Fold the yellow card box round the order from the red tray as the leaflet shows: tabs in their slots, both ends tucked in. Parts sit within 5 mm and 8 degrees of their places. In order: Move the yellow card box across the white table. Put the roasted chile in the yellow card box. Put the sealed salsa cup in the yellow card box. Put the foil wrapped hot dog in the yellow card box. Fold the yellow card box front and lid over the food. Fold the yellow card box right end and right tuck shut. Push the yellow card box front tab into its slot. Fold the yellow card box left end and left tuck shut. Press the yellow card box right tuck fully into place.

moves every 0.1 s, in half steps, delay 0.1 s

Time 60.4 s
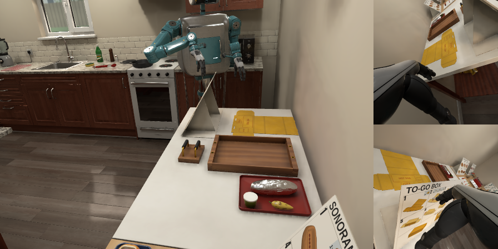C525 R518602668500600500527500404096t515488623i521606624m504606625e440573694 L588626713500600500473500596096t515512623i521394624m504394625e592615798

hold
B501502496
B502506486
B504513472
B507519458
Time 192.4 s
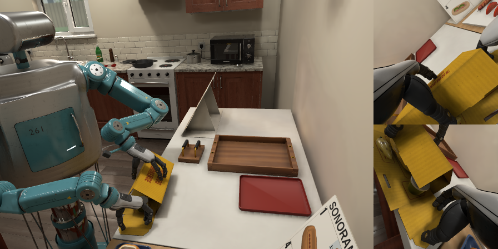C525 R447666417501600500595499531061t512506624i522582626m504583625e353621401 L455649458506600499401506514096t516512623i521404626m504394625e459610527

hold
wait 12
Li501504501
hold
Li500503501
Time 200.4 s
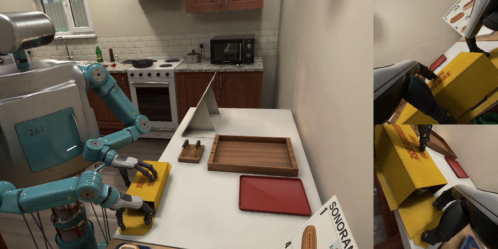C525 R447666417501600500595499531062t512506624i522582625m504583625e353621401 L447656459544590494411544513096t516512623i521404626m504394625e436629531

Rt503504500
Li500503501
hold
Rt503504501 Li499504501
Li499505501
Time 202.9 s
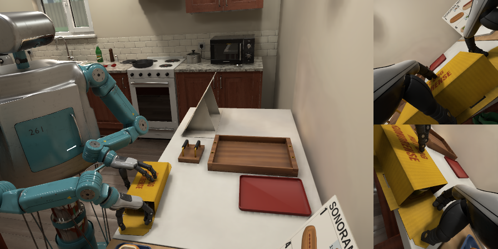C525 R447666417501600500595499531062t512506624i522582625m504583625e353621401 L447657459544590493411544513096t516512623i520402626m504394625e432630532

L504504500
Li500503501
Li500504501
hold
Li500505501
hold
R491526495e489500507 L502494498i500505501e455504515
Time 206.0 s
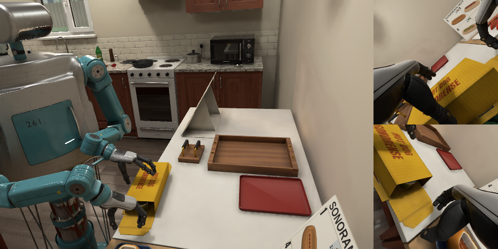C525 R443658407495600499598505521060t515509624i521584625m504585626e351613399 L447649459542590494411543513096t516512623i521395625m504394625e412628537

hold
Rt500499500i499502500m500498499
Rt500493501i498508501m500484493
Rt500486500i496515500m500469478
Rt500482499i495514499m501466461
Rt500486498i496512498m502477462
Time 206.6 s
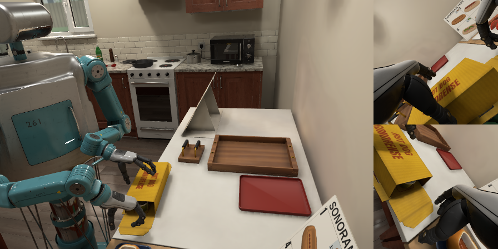C525 R443658407495600499598505521064t515499625i518597626m504559609e351613399 L447649459542590494411543513096t516512623i521395625m504394625e412628537

Rm501491477
hold
Rm500499494
hold
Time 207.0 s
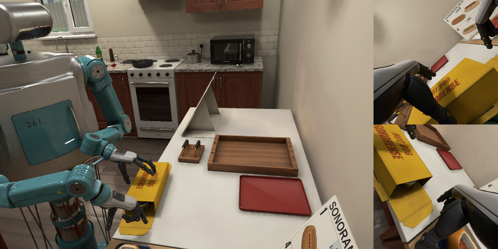C525 R443658407495600499598505521071t515488623i515605624m506544578e351613399 L447649459542590494411543513096t516512623i521395625m504394625e412628537

Rt500506501i500494501m500500497
R500500496498508500500t500511501i500488501 L500498504501504506500
R497502492498518502500t500514500i500484497 L503496508504508516500
R497504488500528502500t500512496i500486491 L506496513505512524500
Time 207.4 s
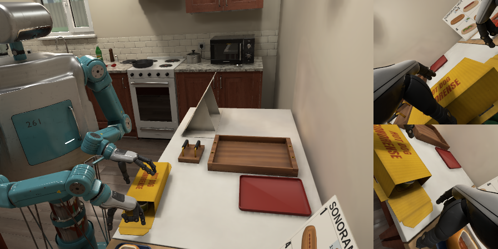C525 R443658406494600499599506515053t515499624i515592624m506543574e351613400 L447649459538592494409538516096t516512623i521395625m504394625e413628538

R496504484500534502500t500511490i500487484 L506494515506514530500
R496504482500536502500t500512484i500491487 L506492515508516531500
R496504482498538502500t500507489i500497492 L506492515508516531500
R497506488498538502500t500505492i500498497 L508494515507520529500
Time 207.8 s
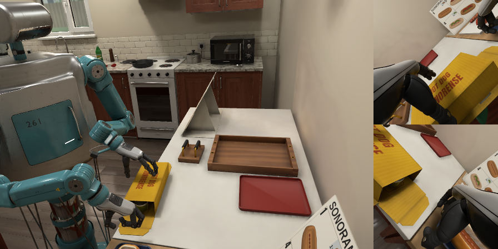C525 R442659403492600501599508489031t516514610i516578608m506543574e350615403 L447648463516599497405516528096t516512623i521395625m504394625e418625542

R499506494500538502500t499502499i500498499 L508494515507522527500
R500508504500538502500t500501498i500499500 L510496515506528517500
R503510512500540500500t500502499i500498500e509506525 L510498513503534510500
R506510515498540500500t501507498i501494498m501500497e511498511 L510500513503538506500
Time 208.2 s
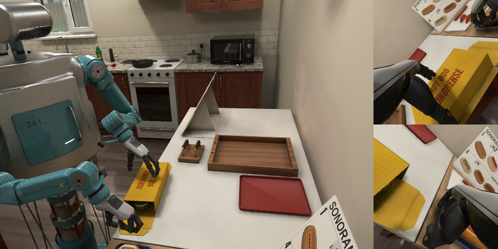C525 R442660403492600503593509465029t516516608i516577607m506543574e350617406 L449647466503600500410502545096t516512623i521395625m504394625e424623546

R506510515498538500500t500500499i500501500m501500500e516492500 L512500513502538504500
R506510513500538500500m500500501e520488498 L513500511502536502500
R506510513500538500500t500497500e522486499 L513500511502536504500
R506508515500538500500e525484505 L512500513502536504500
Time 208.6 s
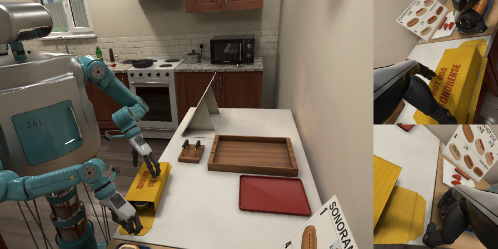C525 R443662407493600505577509437028t516517607i516577607m506543574e355615408 L451647468500600502428498570096t516512623i521395625m504394625e434612557

R506508515500536500500e523486509 L512500513502536504500
R503508512500530500500e521488510 L511500511502536504500
R503506508500522500500e515492508 L509500509502534504500
R502502504500512500500e509494505 L507510509500524502500
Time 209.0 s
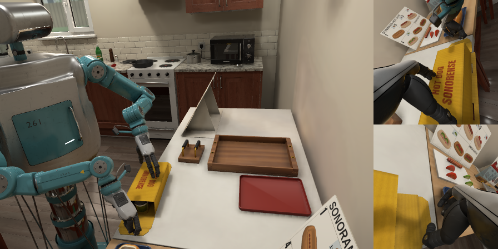C525 R444664409494600506562508422028t516517607i516577607m506543574e359613409 L453647470498600504447496584096t516512623i521395625m504394625e440604562

L503522508500514502500
L499528506
L496526504
L497524506
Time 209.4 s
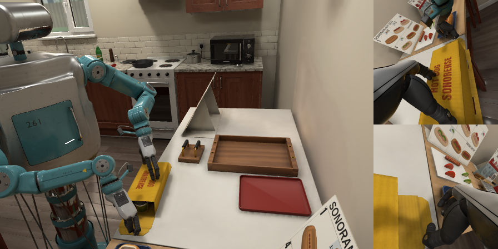C525 R444664410495600506560508420028t516517607i516577607m506543574e360612410 L454650471499600503455497589096t516512623i521395625m504394624e442600565

hold
Lm501500502
hold
hold
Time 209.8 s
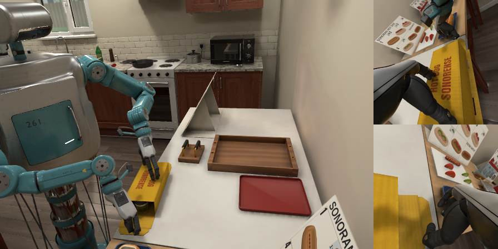C525 R444664410495600507560508420028t516517607i516577607m506543574e360612410 L454651472500600501455499589096t516512623i521395625m504394624e441599566

Lm500500502
L498520504
R504502498 Lm501499503
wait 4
Lm501498501
hold
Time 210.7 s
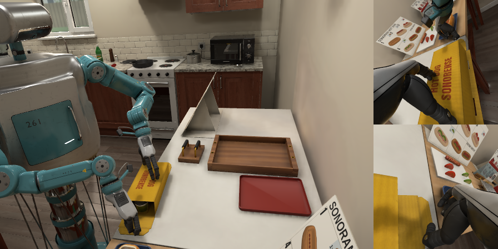C525 R444664409495600507560508420028t516517607i516577607m506543574e360612410 L454650472501600501455500589096t516512623i521395625m504394625e441599566

hold
hold
Lm501497500
hold
L493522507
L487520510
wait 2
Lm503502502
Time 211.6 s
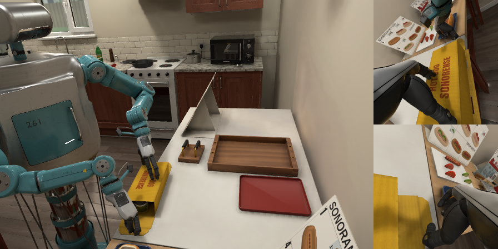C525 R444664409495600507560508420028t516517607i516577607m506543574e360612410 L453651472501600501454500589096t516512623i521395625m503390624e441599567

L494518503m503503502
Lm503504502
Lm503505502
Lm504506502
L493520505
L487522506m504507503
L483522506
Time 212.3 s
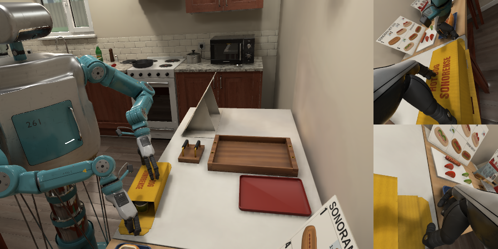C525 R444664409495600507560508420028t516517607i516577607m506543574e360612410 L453651472501600501454500589096t516512623i521395625m503390624e440599566

L482522504m505508503
L486522504m506510503
Lm507512503
Lm507513503
Lm507513503
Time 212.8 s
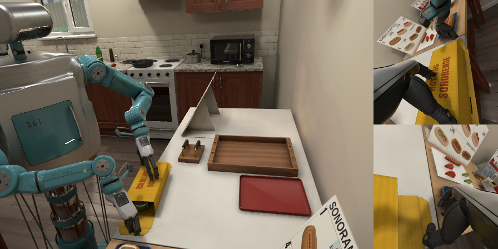C525 R444664409495600507560509420028t516517607i516577607m506543574e360612410 L452651472502600501453500588096t516512623i521395625m503390624e439600567

Lm507514503
Lm507515503
L491522505m507515503
L497522506m506516503
L501520508m506516503
Lm505516504
L495522509m503516504
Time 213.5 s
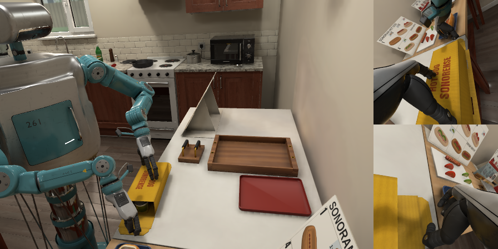C525 R444664409495600507560509420028t516517607i516577607m506543574e360612410 L453651472501600500454500589096t516512623i521395625m506392624e440599567

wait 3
Lm501515503
Lm501515502
R500504500 Lm500515502
R500518500e502496496
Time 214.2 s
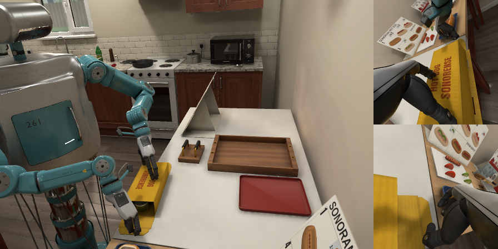C525 R444664409495600507560509420028t516517607i516577607m506543574e360612410 L453651472502600500454501589096t516512623i521395625m507393625e440599567

R502530502e503492492 Lm500515502
R502530502e505492493 Lm499516503
R502524504e504496496
R503512508e504496498
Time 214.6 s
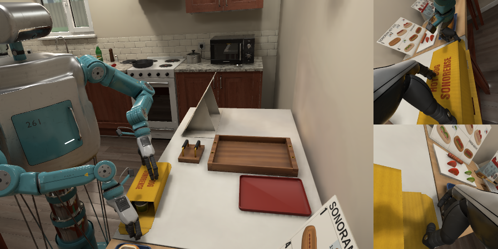C525 R444670410494600506560508420028t516517607i516577607m506543574e361611409 L453651472501600500455501589096t516512623i521395625m505393625e440599567

R503504512e504494500
R504502514e506492499 Lm499516502
R502502514e506494499
hold
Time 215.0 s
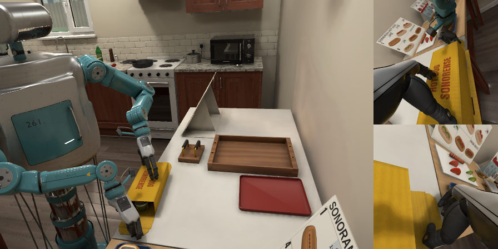C525 R445670412495600506560508420029t516517607i516578607m506543574e362609408 L453651472501600500455501589096t516512623i521395625m504393625e441599567

Ri500498501
hold
Lm500516503
Ri500497500
R503500506498498498500
R503492506491498493500i500496500e497500494
R503490508484498488500e497498488
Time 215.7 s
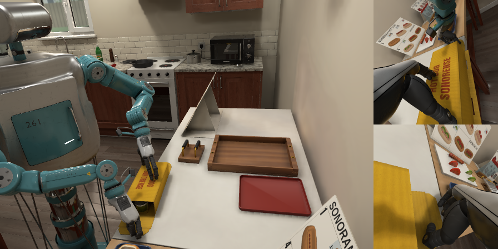C525 R445670412495600505560507420029t516517607i516578608m506543574e362609408 L453651472501600500455500589096t516512623i521395625m504393625e441599567

R501494508480498482500i501496499e497498488
R501494512480498482500e499498494
R504490516482498486500e504496500
R504488520e508494503
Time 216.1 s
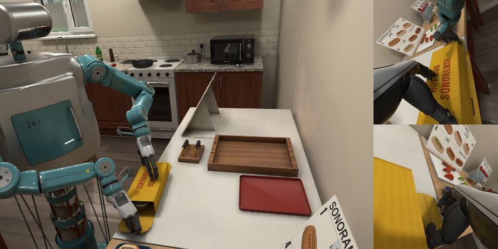C525 R445668412507599490559488420028t516517607i516578608m506543574e362609406 L453651472501600500455500589096t516512623i521395625m504394625e441599567

R505488524506498503500i501496498e514488500
R505490522518498514500e519478492
R507492521525494521500i501495498e522470485 Lm501510502
R507494521529488523500e524466481 Lm502509502
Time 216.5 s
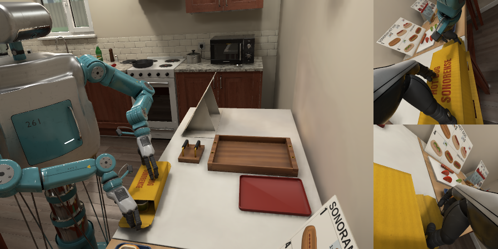C525 R445666414505600493559492420029t516517607i516579608m506543574e364606405 L453650472501600500455501589096t516512623i521395625m503399626e440599567

R506492519529484525500e522464481 Lm502505503
R504492516529482527500i501493498e522462485 Lm503501503
R503492512529482527500i501493499e521466493 Lm503499503
R501498508523478523500e516476498 Lm503497502
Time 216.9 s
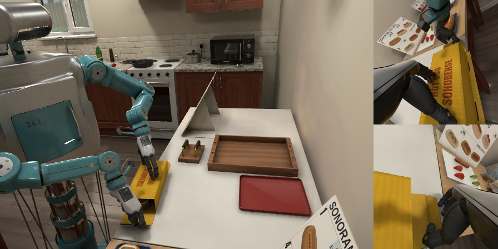C525 R445664417485598515566521428028t516517607i516577606m506543574e370597401 L453650472501600500454500589096t516512623i521395625m503403626e441599567

R499502508516472518500e514482500 Lm503495502
R498502504512466515500e514478496 Lm503493501
R500502500507464511500 Lm503492501
R500504500505462509500i500500501 Lm503491501
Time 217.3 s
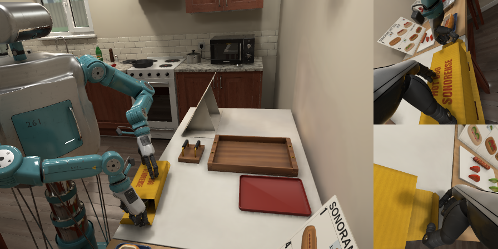C525 R444664419471593521574536443026t516517607i517573606m506543574e372594400 L453650473502600500454500589096t516512623i521395625m504402626e440599567

R500504500505462507500i500501501 Lm503489501
R500508502502462502500i500502501 Lm504488500
R500516504500464496500 Lm504486500
R498518504499470494500i500502501 Lm504485499
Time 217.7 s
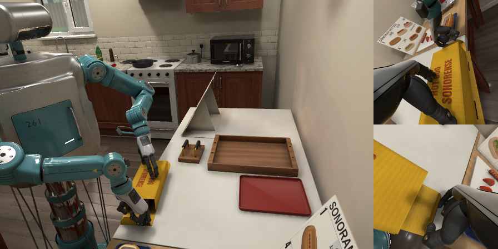C525 R444664419462591514585541466027t516517607i516574607m506543574e373592401 L453650473502600501454500589096t516512623i521395625m504401626e440598567

R500516502500476496500i500502501 Lm504484499
R502512498500486498500i500503501 Lm504483499
R502508498 Lm504483499
R502500496500504502500i499504501 Lm503486498
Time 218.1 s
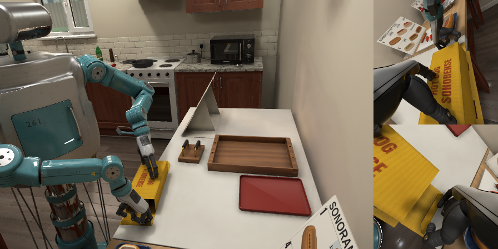C525 R444667419464593507591537482027t516517607i516575607m506543574e372594400 L453650473501600501454500589096t516512623i521395625m505394626e440599567

R501490492500512504500
R503484488500522504500 Lm501493499
R503484490500530502500i500502500e503488492 Lm500497500
R503488490500534500500 Lm500499501
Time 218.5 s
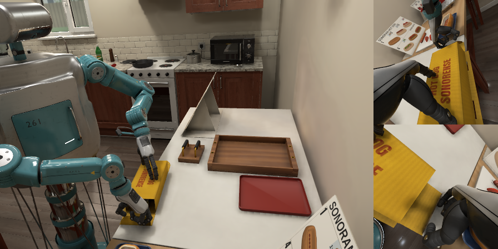C525 R443665418463592510589538475029t516517607i516578608m506543574e372593399 L452651473501600501454500589096t516512623i521395625m506386624e440599567

R503492490500534500500i500499500 Lm500501501
R503494492500534498500 Lm499503501
R503500492498534496500 Li500498499m499505502
R503502492498534496500i500499499 Lm499506502
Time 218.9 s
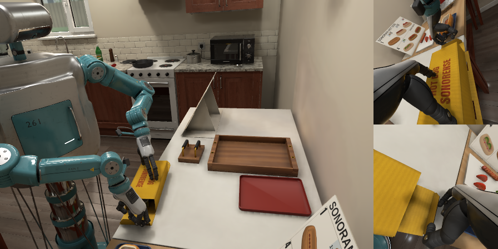C525 R444662417467593519580538454029t516517607i516578608m506543574e371592398 L452651473501600501455500589096t516512623i521395625m506385623e440599567

R503502494498532496500 Lm499508503
R503502494498526496500 Lm499509503
R504504496498518498500 Li501496498m499510503
R504502496498512500500 Li501495498m498511504
